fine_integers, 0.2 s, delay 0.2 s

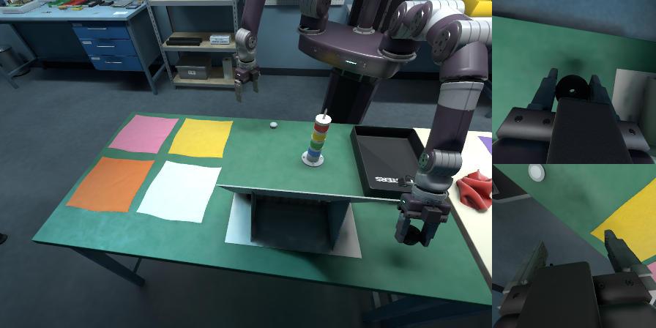R 444 -218 963, 1 0 -100, 100 1 1, 94. L 568 545 890, 41 29 -86, 57 -82 -1, 51. Base. Camera 1045 413 1503, -44 -49 -76, -71 70 -4
44371,-21795,96311,22033,22271,147,9400,56774,54466,88988,-27517,-8604,-7403,5145,0,0,0

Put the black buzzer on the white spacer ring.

44393,-21801,96308,22034,22272,169,9400,51325,50035,94500,-27652,-8548,-7389,4184,-1,-2,-2
